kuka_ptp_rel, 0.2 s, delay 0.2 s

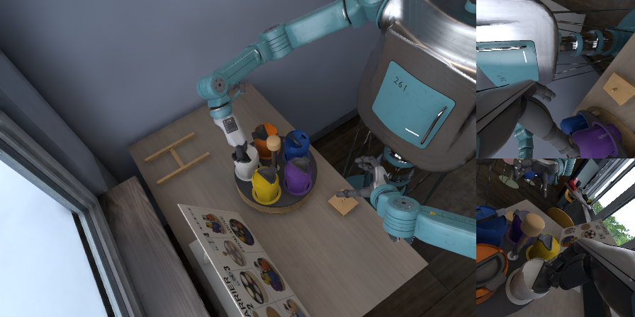R joints 61 36 -47 68 90 -82 -59, 536 -228 187, -3 0 -100, 19 98 -1, 0, tips 12 45 122, 23 49 125, 4 54 125. L joints 81 48 -101 109 -41 47 31, 346 46 202, 27 -74 -62, 94 33 1, 96, tips 15 12 123, 22 -106 124, 4 -107 125. Torso joints 420. Base. Camera 768 298 1015, -21 -51 -83, -83 54 -12

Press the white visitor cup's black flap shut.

R: PTP_REL {A1 -0.14, A2 -0.46, A3 -0.07, A4 -1.00, A5 -0.15, A6 0.28, A7 -0.72}
L: PTP_REL {A1 -0.06, A2 -0.11, A3 0.06, A4 -0.29, A5 0.12, A6 0.17, A7 -0.12}
